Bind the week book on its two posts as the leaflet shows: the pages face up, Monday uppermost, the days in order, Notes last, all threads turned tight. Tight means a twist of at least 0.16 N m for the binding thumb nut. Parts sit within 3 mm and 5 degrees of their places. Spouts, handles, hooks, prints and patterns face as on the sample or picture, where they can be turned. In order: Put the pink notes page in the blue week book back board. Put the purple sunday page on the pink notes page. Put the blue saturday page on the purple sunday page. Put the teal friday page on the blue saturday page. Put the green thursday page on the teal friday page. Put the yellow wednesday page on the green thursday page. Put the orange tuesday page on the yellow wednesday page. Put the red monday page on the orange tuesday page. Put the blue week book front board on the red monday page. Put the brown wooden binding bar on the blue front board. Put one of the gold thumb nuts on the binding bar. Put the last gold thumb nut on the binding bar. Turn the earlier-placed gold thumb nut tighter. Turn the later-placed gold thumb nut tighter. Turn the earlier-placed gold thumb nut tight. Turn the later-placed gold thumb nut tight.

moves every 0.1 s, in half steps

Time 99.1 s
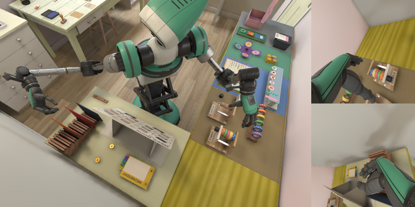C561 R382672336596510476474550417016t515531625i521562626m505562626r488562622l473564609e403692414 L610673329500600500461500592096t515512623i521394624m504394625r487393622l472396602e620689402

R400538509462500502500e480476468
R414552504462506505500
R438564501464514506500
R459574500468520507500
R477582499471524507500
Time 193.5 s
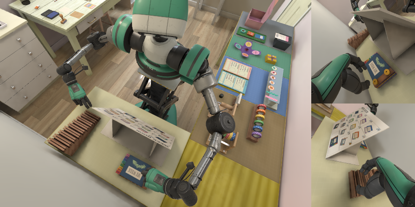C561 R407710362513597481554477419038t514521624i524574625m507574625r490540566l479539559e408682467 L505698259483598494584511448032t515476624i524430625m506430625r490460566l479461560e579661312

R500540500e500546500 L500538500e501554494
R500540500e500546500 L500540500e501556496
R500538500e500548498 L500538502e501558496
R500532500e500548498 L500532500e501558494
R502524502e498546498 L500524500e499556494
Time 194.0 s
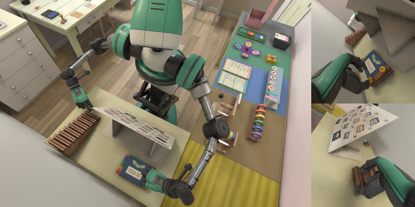C561 R407718362513597481554477419038t514521624i524574625m507574625r490540566l479539559e408694467 L505706259483598494585511448032t515476624i524430625m506430625r490460566l479461560e580675311

R502514502498500500500e500532498 L500514502e497542496
R500504500e502516498 L500502502e496522501
R500498500
hold
L502504500500500500500
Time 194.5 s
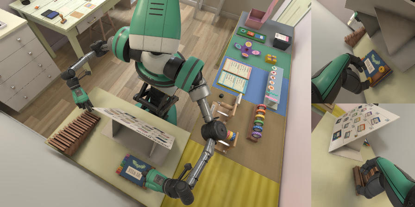C561 R407719362513597480554476419038t514521624i524574625m507574625r490540566l479539559e408698467 L505707259483598494584511448032t515476624i524430625m506430625r490460566l479461560e579681310

hold
hold
L498502500e510484498
Le516468497
Le518460497
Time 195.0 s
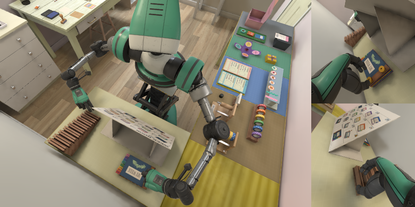C561 R407720362513597480554476419038t514521624i524574625m507574625r490540566l479539559e408698467 L505708259483598494584511448032t515476624i524430625m506430625r490460566l479461560e581678310

Le516460497
L502504502e513462495
L500502502e512462498
Le507464497
Le506464497
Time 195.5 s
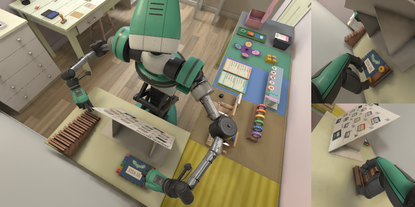C561 R407720362513597480554476419038t514521624i524574625m507574625r490540566l479539559e409698467 L505708259483598494584511448032t515476624i524430625m506430625r490460566l479461560e584668309

Le504466497
Le502466498
Le502466500
Le500466498
Le500468500
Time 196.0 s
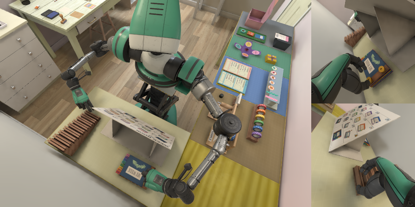C561 R407720362513597480554476419038t514521624i524574625m507574625r490540566l479539559e409698467 L505708259483598494584511448032t515476624i524430625m506430625r490460566l479461560e585659309

Le495470497
Le493468497
L500502502e491462498
Le494470499
hold
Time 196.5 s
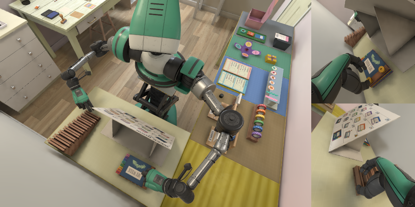C561 R407720362513597480554476419038t514521624i524574625m507574625r490540566l479539559e408698467 L505708259483598494584511447032t515476624i524430625m506430625r490460566l479461560e584650309

hold
hold
hold
Re486470511
Re475442519
Re471430520
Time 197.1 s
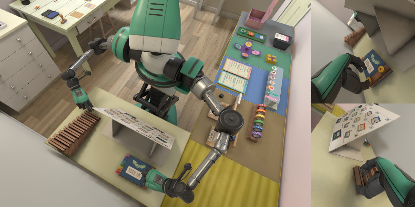C561 R407720362513597480554476419038t514521624i524574625m507574625r490540566l479539559e406693469 L505708259483598494584511447032t515476624i524430625m506430625r490460566l479461560e584650309

Re474432515
Re476432511
Re479436506
hold
hold
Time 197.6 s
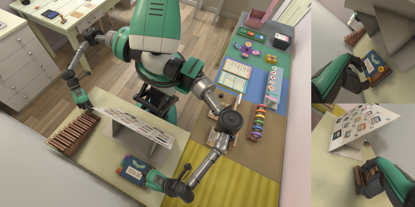C561 R407720362513597480554476419038t514521624i524574625m507574625r490540566l479539559e400677471 L505708259483598494584511447032t515476624i524430625m506430625r490460566l479461560e584650309

Rt501500501 L500498500
Rt507502501i500505501m500501501
Rt530517498i501525499m500514503r500499508l500500502
Rt549537485i502547490m499539502r498512538l499501519
Rt546556468i502555478m498560490r493556553l491525542
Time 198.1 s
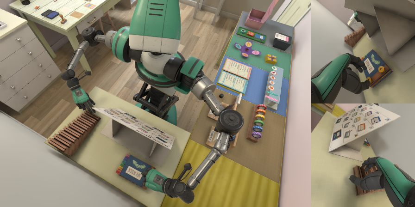C561 R407720362513597480554476419046t555543618i526609621m506600629r489542591l478538571e400677471 L505708259483598494584511447032t515476624i524430625m506430625r490460566l479461560e584650309

Rt519563456i501545473m498556481r493599526l483569533
Rt494550462i501524482m498542475r494591495l483577509
Ri500510490r498552478l487555488
Rt490510493m500508491l498521487
Rt493503500m500502497r500505495l499508492
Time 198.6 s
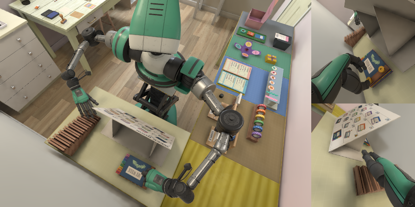C561 R407720362513597480554476419031t559602575i527643598m504653603r482643600l460618590e400677471 L505708259483598494584511447032t515476624i524430625m506430625r490460566l479461560e584650309

R505502493500498498500i500501499r500502497 L497506496
R510504480495496497500m500501499 L490514492
R516508458493492493500t499501499 L479528486e475520488
R526514436490488490500l500501499 L470542481e464528484
R533516416490486490500 L470544481e462532485
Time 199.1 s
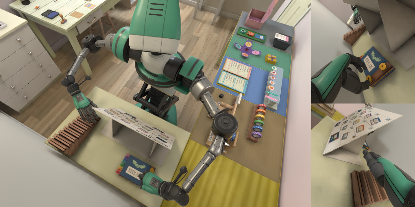C561 R412722352520595476557469424030t555604575i527644597m504654602r482645597l460623585e400686464 L500715256483598494584511447032t515476624i524430625m506430625r490460566l479461560e579654307

R537516405492484491500 L477532484e472526491
R540512403495484493500 L488520490e483516495
R544512402497484494500
R547514404497484496500
R549514405500484498500 L500498500
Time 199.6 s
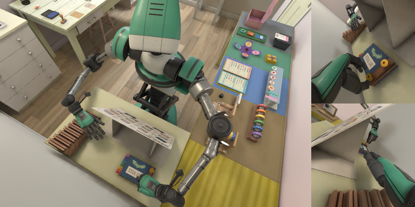C561 R423726326529593478566464435030t555604575i527644597m504654602r482645597l460623585e403702435 L498718254483598494584511447032t515476624i524430625m506430625r490460566l479461560e574657305

R554516410500484498500
R559518413500484500500
R566520418500484502500
R571520421503484504500
R575520425503484504500
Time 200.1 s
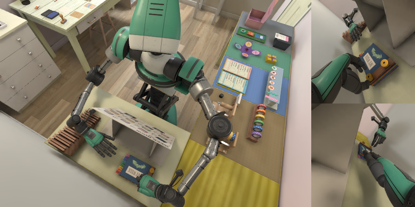C561 R440731305531594485576466445030t555604575i527644597m504654602r482645597l460623585e411704408 L498718254483598493584511447032t515476624i524430625m506430625r490460566l479461560e574657305

R577518424501482504500
R574518429501484504500
R569520434501486506500
R553524449501490506500
R534526467501492504500
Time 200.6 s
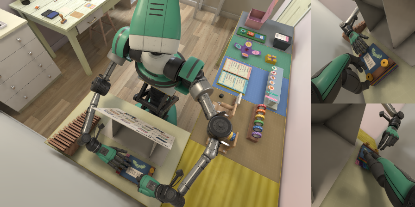C561 R456737289529595491584470454030t555604575i527644597m504654602r482645597l460623585e425698386 L498718254483598494584511447032t515476624i524430625m506430625r490460566l479461560e574657305

R513520485
R503510495
hold
hold
hold
R500506502
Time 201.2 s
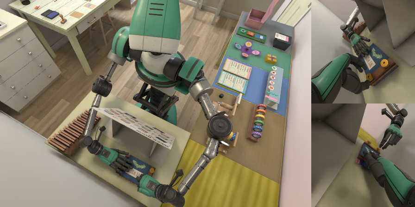C561 R457739288529595491584470455030t555604575i527644597m504654602r482645597l460623585e428697383 L498718254483598494584511447032t515476624i524430625m506430625r490460566l479461560e574657305

R498516502
R498524502
R498528502r500499501
R498532502i500501499m500497503r500499502
R498532502m500496505r500499502
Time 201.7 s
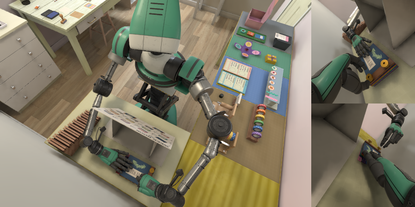C561 R457742288531594488584468456033t555604575i527647593m505658596r482649593l460624583e429698383 L498718254483598493584511447032t515476624i524430625m506430625r490460566l479461560e574657305

R498532502m500495506r500497504
R500532502i500497504m499493509r500494507l500497503
R501532504i500496505m499491511r500493508l500496504
R499530504m499490512r499492510
Ri500495506m499490513r500491511l500497504
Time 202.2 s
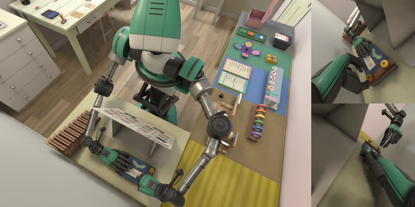C561 R458744288533593486583464457035t555604575i527648591m504659595r482650591l460625581e430699383 L498718254483598493584511447032t515476624i524430625m506430625r490460566l479461560e574657305

Ri500494507m499489513r500490512l500497505
Ri500493507r500492510l500496505
R499530504i500492508m499487514r500491511l500494507 L497506496
R497532505i500491509m499487514r500490511l500496505 L497516496500500502500
R497534505i500490511r500490512l501494506 L497526496
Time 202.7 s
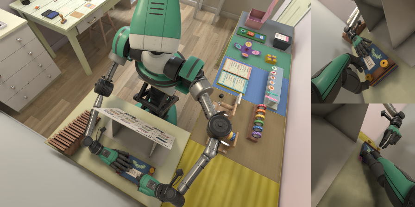C561 R458743287534593485582463457032t555604575i527646593m504657597r482648594l460624584e430699383 L498719255483598493584511447032t515476624i524430625m506430625r490460566l479461560e574658305

Ri500489511m500487514r500489512l501495506 L499528494
Ri500489511m500486514r500489512l501496505 L497520496
Ri500489511m499486515r500490511l501495505 L497510496
R495536507m499486515r500489511
R495536507m499485515l501495505
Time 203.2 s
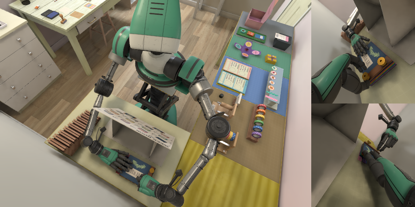C561 R458743287534593484582462457031t555604575i527644595m505655600r482647596l460622586e430699383 L498723254482598493584512447032t515476624i524430625m506430625r490460566l479461560e573660305

R495536507i500490511r500489511l500496504
R495536507r500488512
R495536507i500491510m499485514
R493536505i500492509m499485514l501497503 L497504493
R493536505m499485514
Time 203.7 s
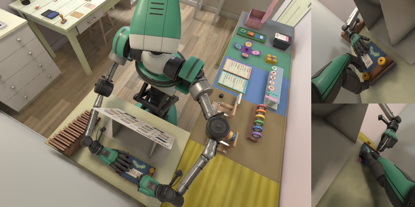C561 R458742287534593485582462457030t555604575i527643597m504654601r482645597l460621587e430699383 L497723254482598493584512447032t515476624i524430625m506430625r490460566l479461560e573660305

Rr500488511
R495534507m499485514
Ri500493507r500488511
Rm499485514 L498502498
Rr500488511l501498502 L500502508
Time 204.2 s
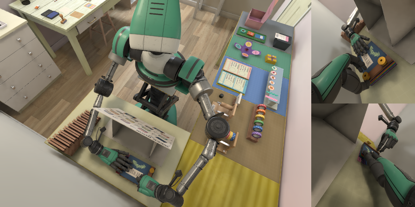C561 R458742287534593485582463457029t555604575i527643598m504654601r482644598l460621587e430699383 L497723254482598493584512447032t515476624i524430625m506430625r490460566l479461560e573660305

Rl501499502 L499502518500498498500
Rr500488512 L490502512
Rm500485515l500500501 L479500498
L473502487
R495534505r500489511l501498502 L473502485t498497500
